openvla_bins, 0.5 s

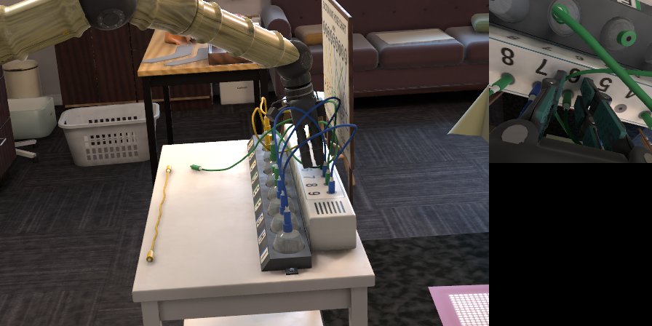R 156 -16 1846, 22 92 33, -3 -33 94, 25. Base. Camera 1515, -6 -94 -33

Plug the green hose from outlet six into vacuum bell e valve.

102 56 101 129 127 129 56 128 128 128
